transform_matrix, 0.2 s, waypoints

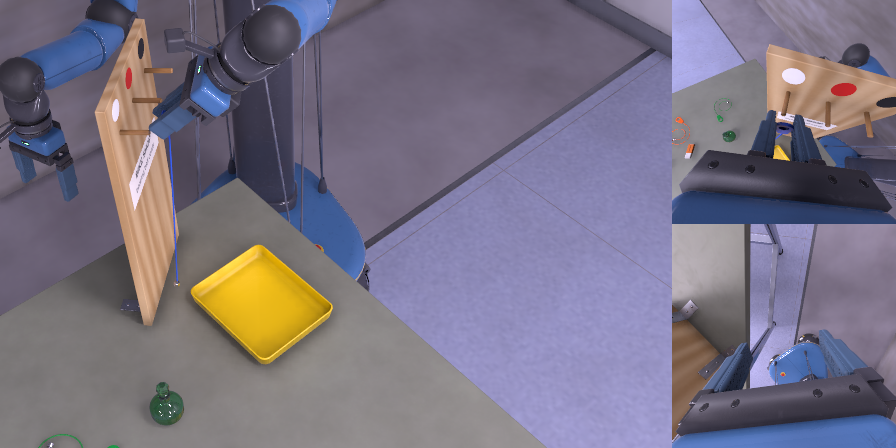R 534 -339 131, 10 3 -99, -50 -86 -8, 94. L 723 -65 458, -1 -72 -70, -100 2 0, 24. Camera 1687 167 1316, -67 1 -74, -1 100 2
right matrix: 0.859 -0.500 0.105 0.534 -0.505 -0.862 0.027 -0.339 0.077 -0.076 -0.994 0.131; gripper: 0.094
left matrix: -0.013 -1.000 -0.012 0.723 -0.696 0.018 -0.718 -0.065 0.718 -0.001 -0.696 0.458; gripper: 0.024

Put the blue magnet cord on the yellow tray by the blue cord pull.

left matrix: 0.068 -0.995 0.070 0.720 -0.693 -0.098 -0.714 -0.047 0.718 0.000 -0.696 0.474; gripper: 0.001
